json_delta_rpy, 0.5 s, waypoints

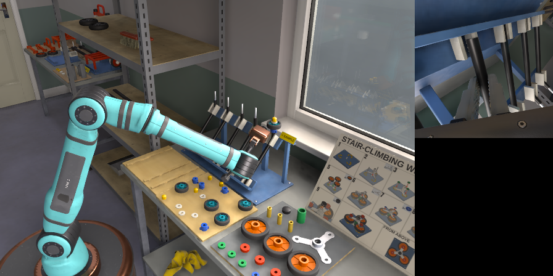R 445 629 96, -64 62 -46, -76 -42 49, 15. Base. Camera 1237 -387 924, -60 64 -49, 74 68 -2

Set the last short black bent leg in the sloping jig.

{"arm": {"position": {"x": 2.5, "y": 11.7, "z": -18.0}, "rotation": {"roll": 0.0, "pitch": 0.1, "yaw": -0.3}, "grip": 0.00}}
